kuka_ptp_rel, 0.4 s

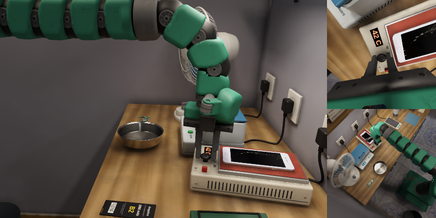R joints -29 31 18 -1 2 31 97, 770 27 70, 0 1 -100, 97 -25 -1, 25. Torso joints 383. Camera 673 -590 405, -1 94 -34, 100 2 3

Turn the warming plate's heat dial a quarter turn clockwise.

PTP_REL {A1 -0.74, A2 -0.19, A3 0.40, A4 0.29, A5 -0.42, A6 -0.38, A7 0.17}
GRIP(39.4)
